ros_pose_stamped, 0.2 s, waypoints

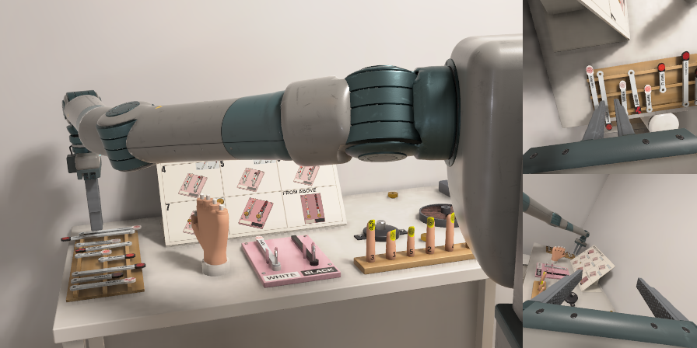R 546 -79 343, 35 94 -7, 87 -29 40, 128. L 519 825 51, 0 -1 -100, -95 -32 1, 20. Camera -738 311 498, 96 11 -26, 10 -99 -4
right_pose: {position: {x: 0.5459, y: -0.0793, z: 0.3426}, orientation: {x: -0.504, y: -0.532, z: -0.626, w: 0.267}}
right_gripper: {position: 0.1280}
left_pose: {position: {x: 0.5188, y: 0.8251, z: 0.0515}, orientation: {x: 0.812, y: -0.583, z: 0.000, w: 0.004}}
left_gripper: {position: 0.0200}

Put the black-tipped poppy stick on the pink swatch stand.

right_pose: {position: {x: 0.5458, y: -0.0792, z: 0.3426}, orientation: {x: -0.503, y: -0.531, z: -0.627, w: 0.267}}
left_pose: {position: {x: 0.5184, y: 0.8236, z: 0.0418}, orientation: {x: 0.815, y: -0.579, z: 0.000, w: 0.000}}
